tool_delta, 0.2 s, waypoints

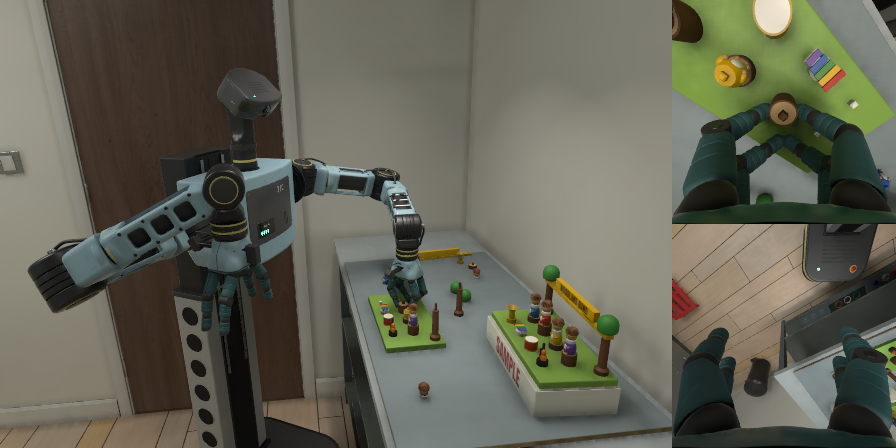R -189 382 735, 0 100 0, 42 0 91, 112, tips 19 -66 131, 19 66 131, -19 66 131, -19 -66 131. L 170 604 1150, 0 100 0, -72 0 69, 22, tips 19 18 130, 19 -20 131, -19 -6 126, -19 6 126. Base. Camera 652, -1 30 95, 100 5 0

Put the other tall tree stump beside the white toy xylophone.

R500500500500500500500t500500500i500500500m500500500r500500500 L500500502500500500495t500501500i500499500m500498500r500502500 B500500500
